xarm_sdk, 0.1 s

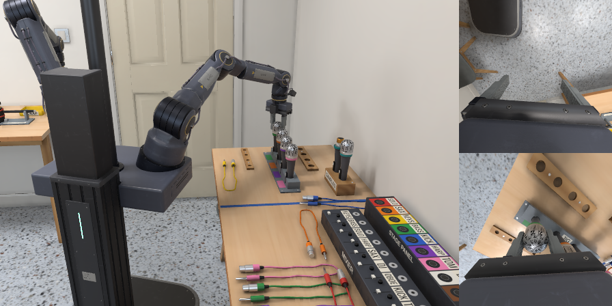R 593 -469 147, 0 0 -100, -49 -87 0, 45. L 337 428 287, 0 0 -100, 0 100 0, 110. Base. Camera -1109 -692 734, 89 23 -38, 25 -97 0
right.set_servo_cartesian([593.0, -469.0, 146.8, -179.9, 0.0, -29.2])
right.set_gripper_position(348)
left.set_servo_cartesian([337.0, 427.6, 287.1, -179.9, -0.1, -180.0])
left.set_gripper_position(850)
base.move(0.0, 0.0, 0.0)

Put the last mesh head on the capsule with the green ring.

right.set_servo_cartesian([592.6, -468.6, 145.1, -180.0, 0.0, -36.2])
right.set_gripper_position(258)
left.set_servo_cartesian([337.3, 427.4, 287.4, -179.9, -0.1, -180.0])
base.move(0.2, 0.1, 0.0)
